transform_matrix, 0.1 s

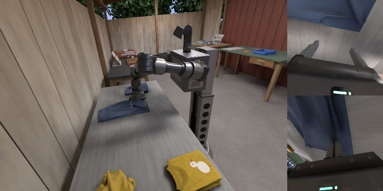R 464 -167 23, -4 51 -86, 4 -86 -51, 4. L 493 122 112, 0 0 -100, -100 -7 0, 100. Base. Camera 520 1069 680, -7 -89 -45, -99 13 -9
right matrix: 0.998 0.039 -0.042 0.464 0.055 -0.860 0.508 -0.167 -0.017 -0.509 -0.860 0.023; gripper: 0.004
left matrix: 0.071 -0.997 0.003 0.493 -0.997 -0.071 0.000 0.122 0.000 -0.003 -1.000 0.112; gripper: 0.100
base: 0.000 0.000 0.000

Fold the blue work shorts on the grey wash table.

right matrix: 0.998 0.035 -0.048 0.464 0.057 -0.812 0.581 -0.174 -0.019 -0.583 -0.812 0.021; gripper: 0.000
left matrix: 0.072 -0.997 0.003 0.493 -0.997 -0.072 -0.001 0.122 0.001 -0.003 -1.000 0.111
